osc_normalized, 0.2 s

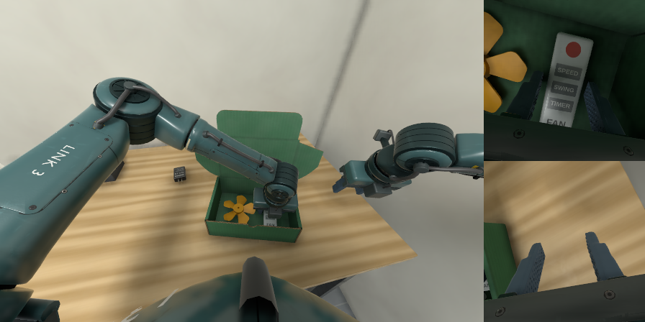R 418 -262 133, 38 -1 -92, -2 -100 0, 50. L 407 -63 21, 26 0 -97, -2 -100 0, 51. Base. Head 4 40. Camera 114 6 472, 76 5 -65, 7 -100 0

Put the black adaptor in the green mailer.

[0.000, 0.000, 0.000, 0.000, 0.000, 0.000, 0.09, 0.002, -0.001, 0.002, -0.001, -0.006, 0.001, 0.07, 0.000, 0.000, 0.000, 0.000, 0.000]
